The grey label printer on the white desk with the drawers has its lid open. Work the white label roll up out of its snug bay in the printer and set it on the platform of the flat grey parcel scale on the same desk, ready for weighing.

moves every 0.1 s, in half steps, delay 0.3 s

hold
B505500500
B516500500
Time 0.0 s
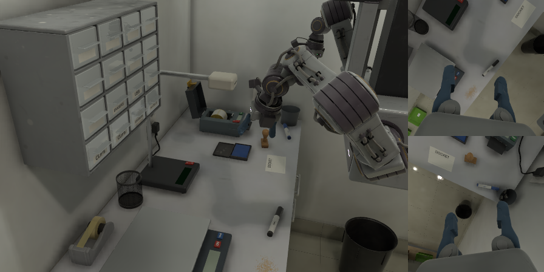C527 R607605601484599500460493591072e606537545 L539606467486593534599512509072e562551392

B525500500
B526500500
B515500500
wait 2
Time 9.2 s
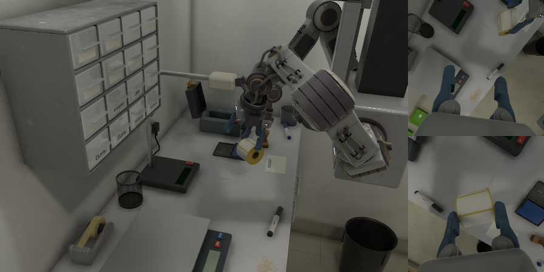C527 R544642516472595486453499588063e591537527 L529606468486593534599512509072e552551391

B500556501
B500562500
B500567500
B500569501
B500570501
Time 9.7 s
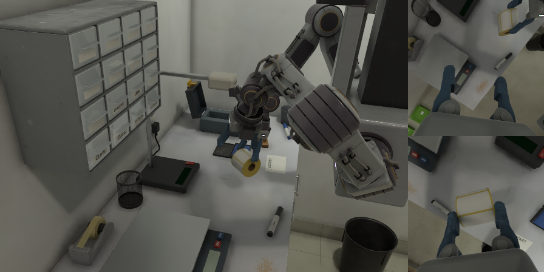C527 R537642492472595486453500588063e583537501 L523606444486593534599512509072e545551366

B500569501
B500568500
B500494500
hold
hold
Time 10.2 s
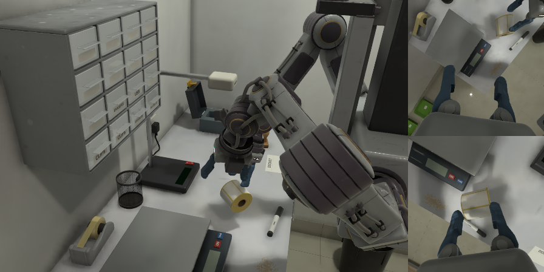C527 R528642460472595485452500588045e575537473 L513606412486593534599512509072e537551337

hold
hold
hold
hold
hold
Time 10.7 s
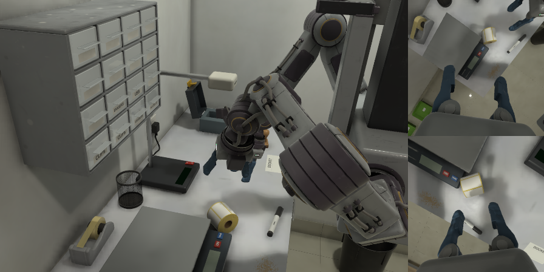C527 R529642465472595486453499588045e576537476 L515606417486593534599512509072e537551340

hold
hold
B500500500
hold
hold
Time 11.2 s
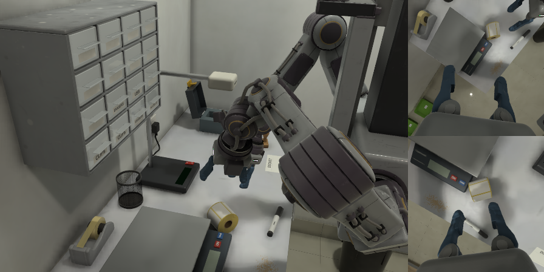C527 R528642461472595485452500588045e575537475 L514606413486593534599512509072e537551339

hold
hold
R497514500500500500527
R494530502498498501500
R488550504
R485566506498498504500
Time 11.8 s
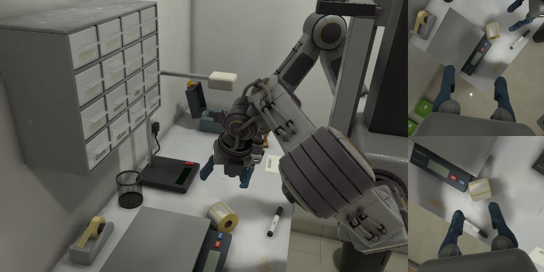C527 R528642462472595486452500588045e576537475 L514606414486593534599512509072e537551339

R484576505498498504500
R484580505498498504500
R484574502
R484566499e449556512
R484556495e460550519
